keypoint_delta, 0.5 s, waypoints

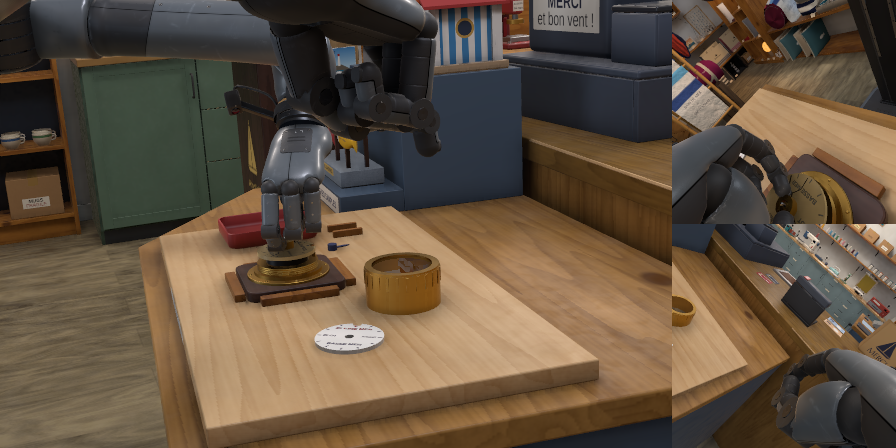R 7 110 523, 7 100 5, 81 -9 59, 0, tips 35 77 95, 30 110 120, 6 40 65, -13 38 60. L -73 293 992, -1 100 1, 9 -1 100, 4, tips 17 -31 107, 25 -59 109, 6 -44 72, -13 -40 64. Camera 1195, -2 26 96, 100 7 0

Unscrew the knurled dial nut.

R500500500t500500500i500500500m500500500r500499501 L500499507482501486518501510t501494498i500509496m500500495r500500495
